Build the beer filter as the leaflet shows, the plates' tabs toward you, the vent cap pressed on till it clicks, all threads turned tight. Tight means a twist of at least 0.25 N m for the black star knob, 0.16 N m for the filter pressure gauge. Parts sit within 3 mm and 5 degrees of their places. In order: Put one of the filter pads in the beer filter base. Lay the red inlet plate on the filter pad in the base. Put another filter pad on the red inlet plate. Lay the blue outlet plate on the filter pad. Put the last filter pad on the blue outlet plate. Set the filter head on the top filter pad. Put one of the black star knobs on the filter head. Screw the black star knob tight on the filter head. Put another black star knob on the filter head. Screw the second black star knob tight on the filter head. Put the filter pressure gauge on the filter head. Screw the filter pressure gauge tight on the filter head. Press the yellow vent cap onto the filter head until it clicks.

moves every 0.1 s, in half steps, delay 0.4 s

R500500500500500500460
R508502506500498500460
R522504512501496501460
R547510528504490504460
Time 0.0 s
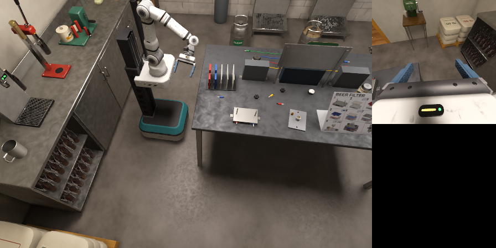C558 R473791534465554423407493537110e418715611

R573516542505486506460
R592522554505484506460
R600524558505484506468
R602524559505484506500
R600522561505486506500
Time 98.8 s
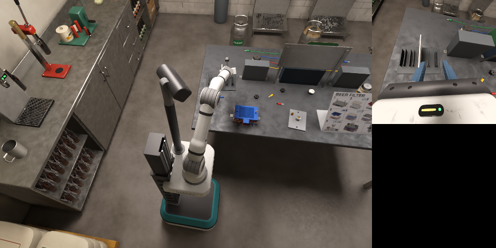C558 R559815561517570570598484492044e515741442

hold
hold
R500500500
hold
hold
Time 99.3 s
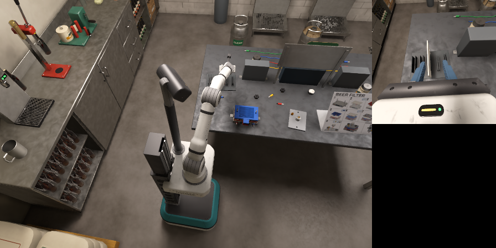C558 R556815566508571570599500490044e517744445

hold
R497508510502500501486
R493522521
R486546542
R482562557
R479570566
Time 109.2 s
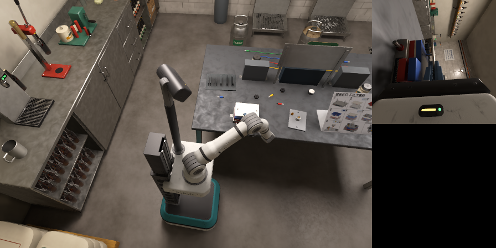C558 R582849485443500582500400500003e571771417

hold
R501498498
R503498495500500500497
R507500492
R509500489500500500505
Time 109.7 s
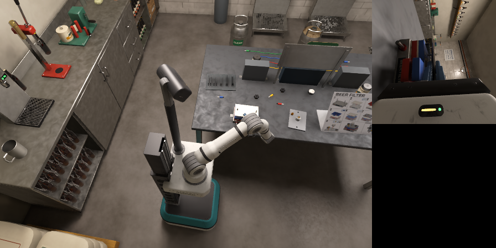C558 R582850485443500582500400500008e571771417

R510500485
R514500478
R514500478
R510500485498500499497
R510500485
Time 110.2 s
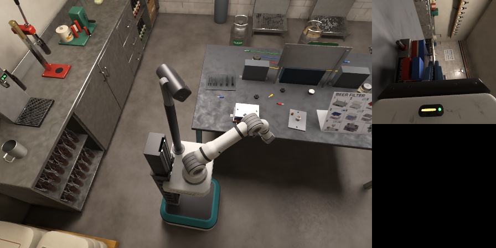C558 R583849483443500582500400500008e572771416

hold
R502500497500500500503
hold
hold
hold
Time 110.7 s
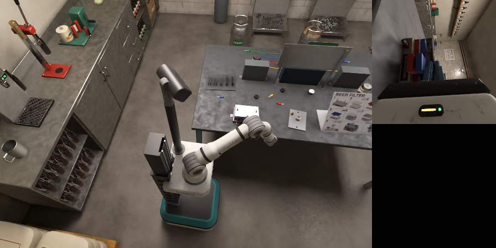C558 R586850479443500582500400500003e573771413

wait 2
R504500493
R510500485
R520498472
R528492463500500500540
R535472453500502500540
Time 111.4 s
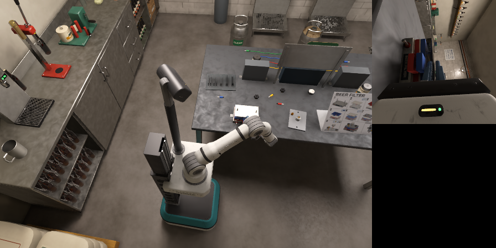C558 R586850479443500582500400500008e573772413

R539454455500508500540
R539460471500520500540
R535478490497532501536
R535496503496538503500
R535500503495540502500
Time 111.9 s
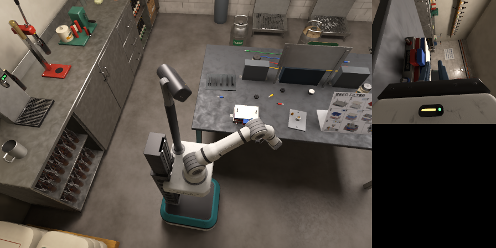C558 R593845469445500583500400500028e575769405

R535504503493540501500
R535502503491540500500
R535502503490538501500
R537504503490538501500
R538504501488538500500
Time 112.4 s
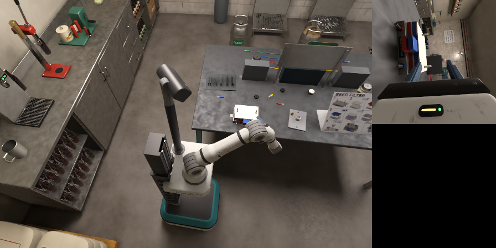C558 R602843468473503596501400504064e572762400

R538504501488538500500
R538504501486538501500
R538506501486538501500
R539504499486538501500
R540506497486536501500
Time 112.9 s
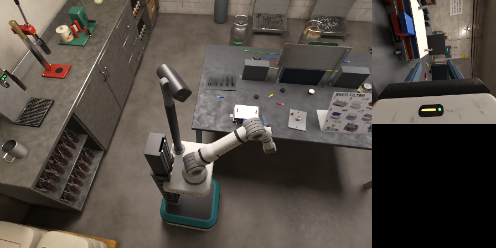C558 R612843469506512599505401512064e567755400

R540506497485536503500
R541506496484536505500
R539504496485534506500
R539504496485534506500
R539504496487532507500
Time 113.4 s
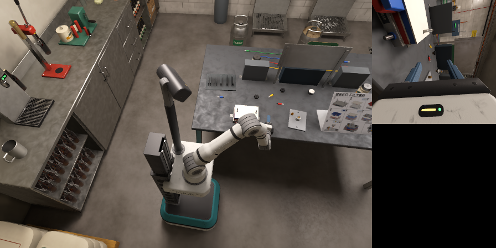C558 R622845468536524590512403521064e561749403

R539504496489532508500
R539504496491532509500
R537504495491532509500
R535504494491530511500
R535504494493530512500
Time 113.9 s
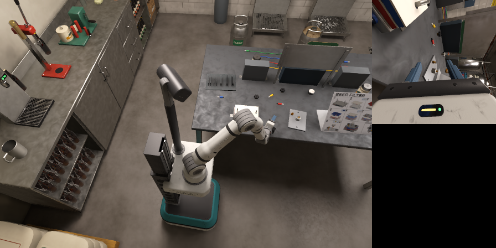C558 R632846467557536573524407527064e556745407

R537504495497530514500
R534504496498530515500
R533504493499528518500
R532504495501528519500
R534504496504528518500
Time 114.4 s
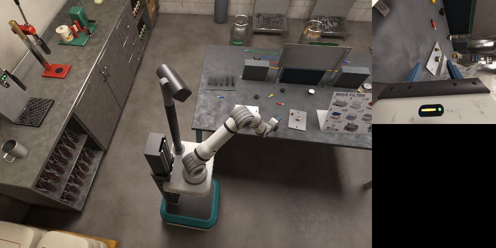C558 R641848466570547554540412524064e553744411

R533504498507528520500
R531504497509526521500
R531504497511524522500
R530504499512524523500
R530504499514524524500
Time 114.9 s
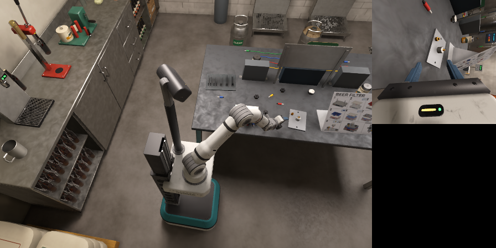C558 R650849465573558538559420510064e553746414

R530506500519522524500
R530504500520520525500
R530504500522518526500
R529502502525518525500
R529502502526516523500
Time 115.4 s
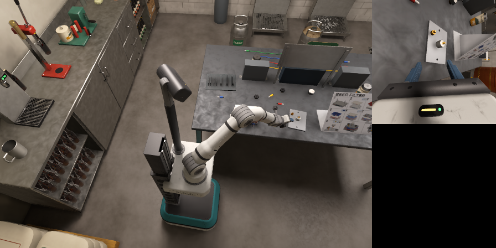C558 R657850465567568531574434487064e556750415

R529502502528514524500
R529502505529512523500
R528502507531512522500
R527500508532510520500
R528498507532510520500
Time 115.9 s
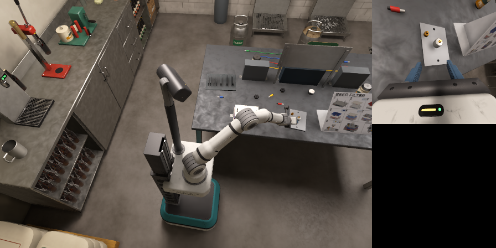C558 R665851465556574538582456464064e562755412

R527498506533508518500
R525500505531506517500
R523498504527504513500
R516496504523502508500
R510498503516502504500
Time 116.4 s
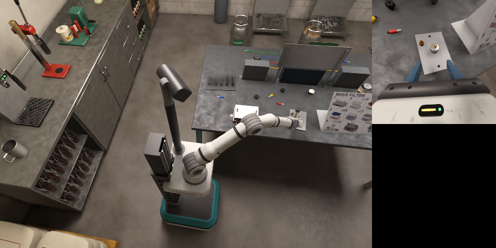C558 R672851467546571553584484448064e570763409

hold
R502500501502500501500
hold
hold
hold
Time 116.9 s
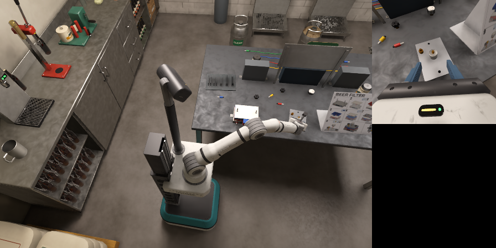C558 R675851468543564564583500444064e574768406

R504502509
R512506520
R522514539
R531520551502500501500
R531526551
R525528541
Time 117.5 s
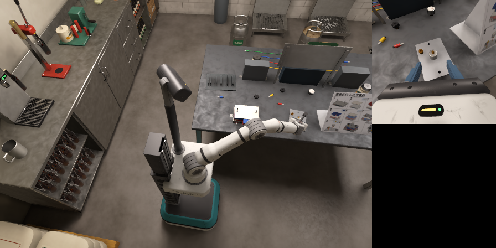C558 R676851469542564564583500445064e574770407

R515528527
R507528516
R505530507
R505528507
R504526505
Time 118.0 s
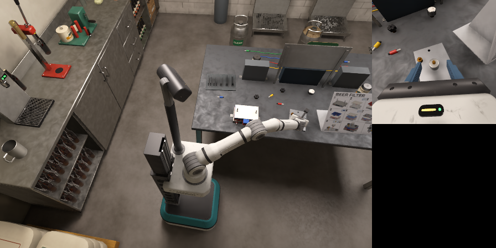C558 R683857480542564564583501445064e578784413

R504518505
R501512503
R501506503
hold
hold
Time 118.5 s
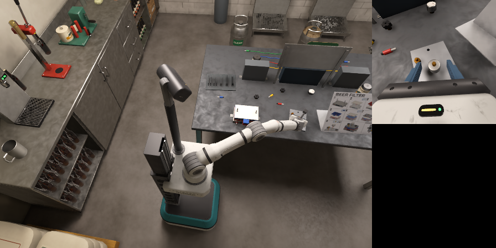C558 R684864482542564564583501445064e580790414

hold
R498500499500500500460
R500500500500500500460
R500500500500500500460
R500498500500500500460
R498498499500500500460
R500498500500500500460
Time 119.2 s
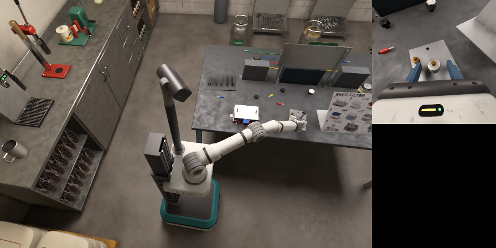C558 R684866482542564564583501445064e580791415

R500500500500500500464
hold
hold
hold
R500490500
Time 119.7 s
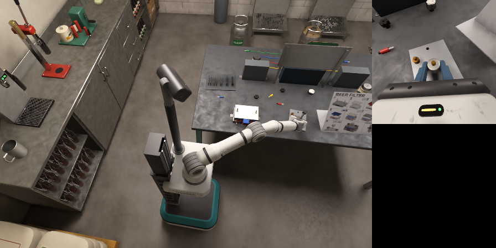C558 R684866482542564564583501445031e580791415

R500476500
R500440500
R496404500
R481384494502498501500
R461390488499496506500
R442398481500496509500
R426406477500496509500
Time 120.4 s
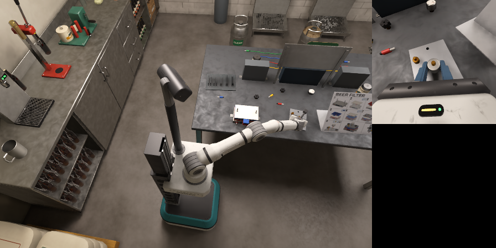C558 R684859482542565564583501445031e579785414

R417410477500496509500
R418410475500496509500
R419410478501496507500
R420410476501496507500
R417408477502496505500
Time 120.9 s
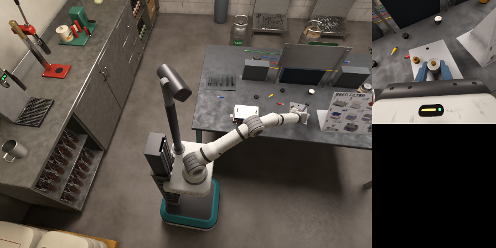C558 R672835479536568564585505447031e568760410

R418408475503496504500
R420408476502494501500
R420410476502494501500
R420410476
R420410476503496499500
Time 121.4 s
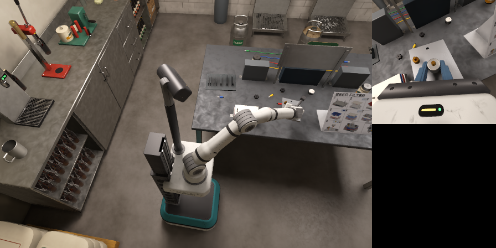C558 R651814473530570565586511450031e551739403

R421410477504496497500
R427416480504496497500
R439430482504496497500
R452444487504496497500
R471464491
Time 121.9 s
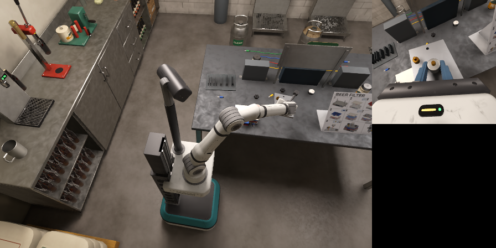C558 R631793467527569567588511453031e531725395

R484478496501498498500
R492488498
R498492499501500498500
hold
hold
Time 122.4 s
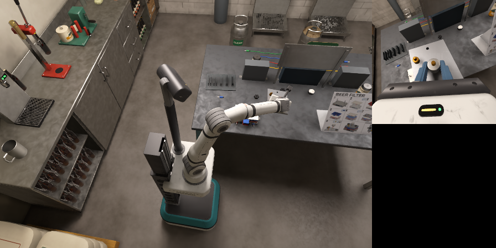C558 R619780464527567569589511455031e519720391

R498496499
hold
B503500500
B507500501
B511500501
B514500501
B518500502
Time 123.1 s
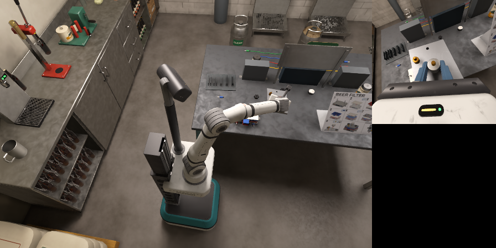C558 R619779464527567569589510456031e519720391

B522500503
B526500503
B529500504
B532500505
B536501506
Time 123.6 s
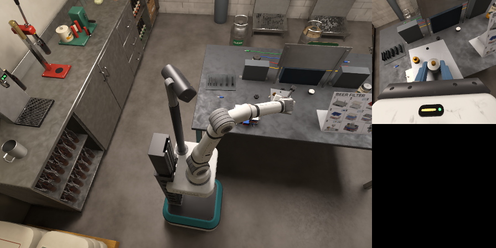C558 R627779462527567569589510456031e527720389

B539501507
B542501506
B544501505
B547501504
R497494498503500499500 B550501504
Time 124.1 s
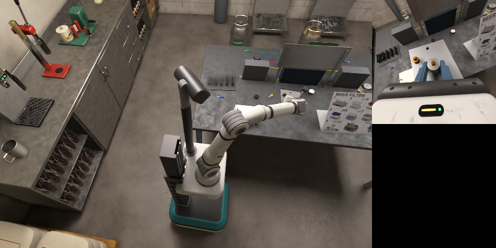C558 R642779461526567569589510456031e543720387

B552502504
B553502503
B554502501
B556502500
B557502500
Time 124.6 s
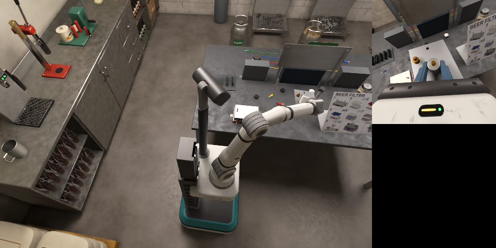C558 R665779459525567570590510458031e566720383

B558502500
B559502499
B560502499
B559502499
B559502499
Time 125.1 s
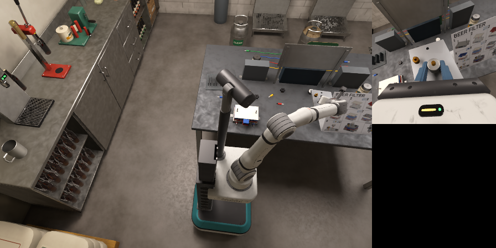C558 R691779457524567570591510460031e594720380

B559502498
B558502498
B557502497
B556502497
B555502497
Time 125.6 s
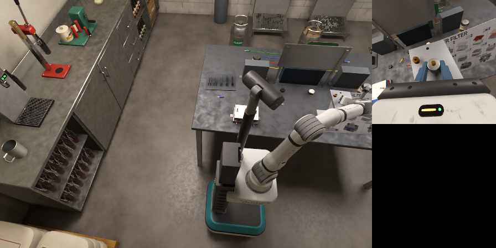C558 R719779456523567571592510461031e623720376

B554502497
B552502497
B549502497
B547502496
R496494499 B545502496
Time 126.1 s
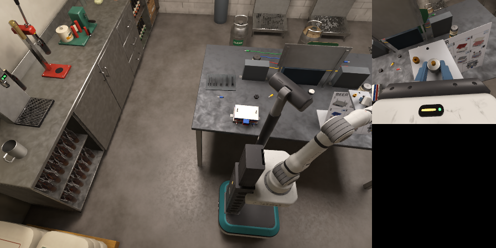C558 R745779454522567571592510463031e651720374

B542502496
B539502496
B536502495
B533502495
B530502494
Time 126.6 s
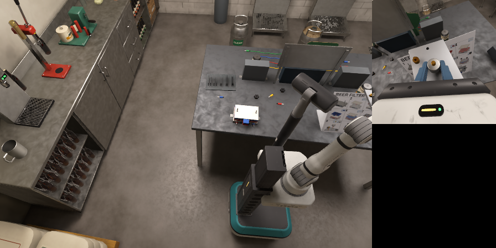C558 R768779453521567571593510464031e674720372

B526502494
B523502494
B519502494
B515502494
B511502495
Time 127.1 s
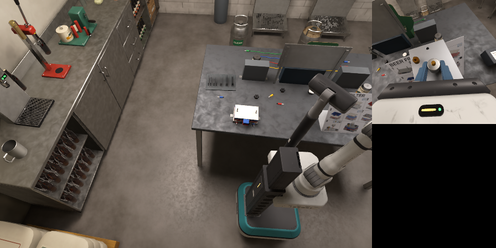C558 R783779453520567572593510465031e690720370

B508502495
hold
B501502497
B500502504
B500501513
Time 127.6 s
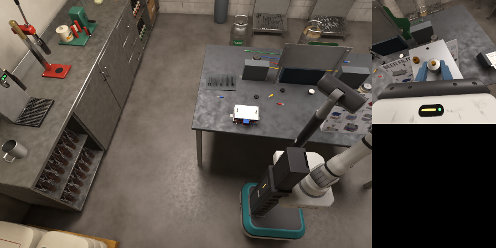C558 R790779452520567572593510465031e697720370

B500501524
R497496501 B500502538
B500502549
B501503558
R498496499 B501504566
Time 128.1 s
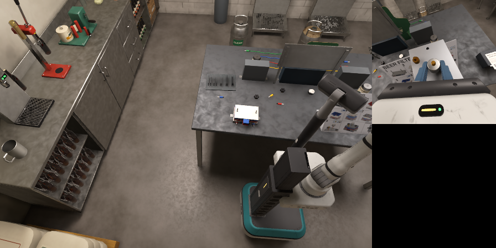C558 R789779453519567572593510465031e697720370

B502504574
B501505581
R496492499 B502507588
R499496501 B502508595
B502509600
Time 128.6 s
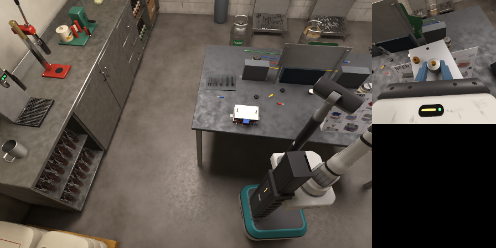C558 R773779472509567574597510480031e694720375

R496494498500498500500 B503511605
R497496500 B503513608
B504514611
B505517611
B507521606
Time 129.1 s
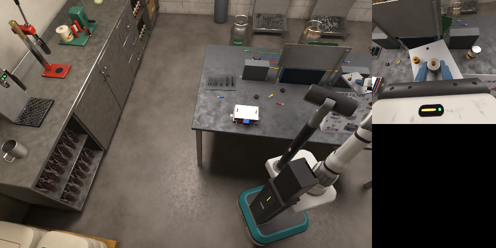C558 R740779496490567573599510505031e689720383

B506519604
B505519609
B508523602
B507525596
B503521592
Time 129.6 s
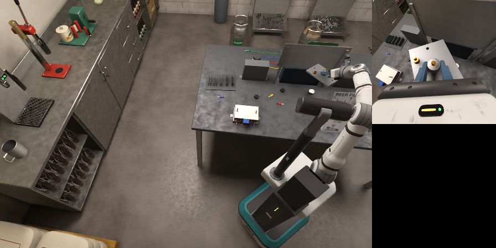C558 R691780515465568565592511538031e679720391

B503523592
B506530579
R500510518 B503528575
B501525571
B501529566
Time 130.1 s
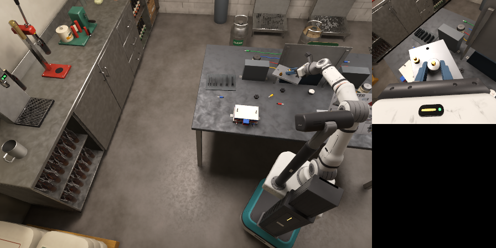C558 R638777515446567551574509566031e668720397

B500532559
B497530562
B498531564
R500488491502502501500 B501536547
R498506513 B500535533
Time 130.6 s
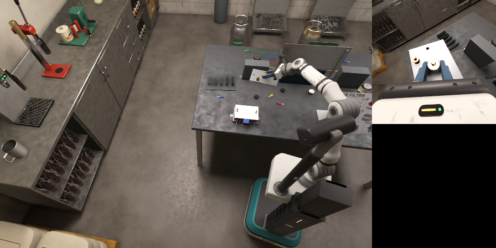C558 R602780512436568537557510581031e660720401

B498533526
R509486489 B498535522
B497536515
R501500505 B497536516
hold
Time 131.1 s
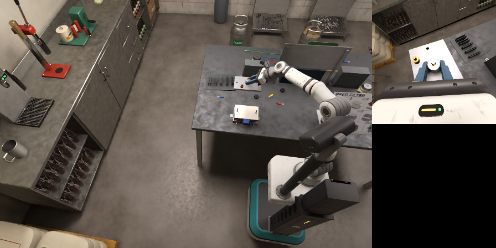C558 R578779498430567525542510590031e653720401

hold
hold
R503496499
hold
hold
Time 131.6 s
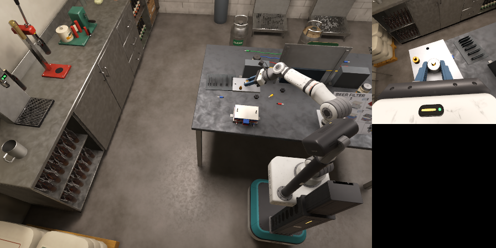C558 R576779497430567524541510591031e653720400

hold
hold
hold
hold
R504508490501498503500 B500500500
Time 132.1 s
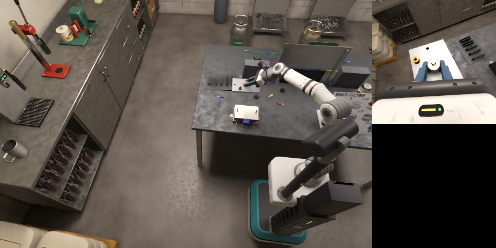C558 R575779497430567524540510591031e653720400

R507522481500498507500
R511546462501496510500
R518560452502498513500
R522578445503498511500
R521580443504500509500
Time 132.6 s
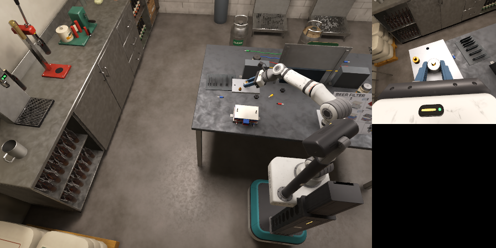C558 R575782494428566523539511592031e653720399

R520582442505502508500
R521584443504504505500
R523586444506506499500
R523584444506506494500
R523582444507504493500
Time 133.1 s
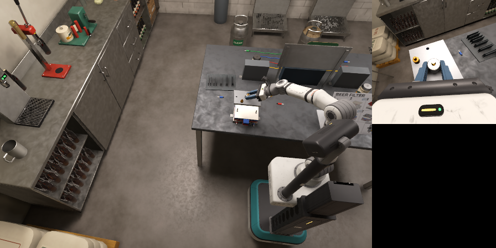C558 R580801482423558525538511592031e656718395

R522578445506504490500
R518566455505502489500
R515548465502500489500
R509530477501500494500
R506514487502500497500
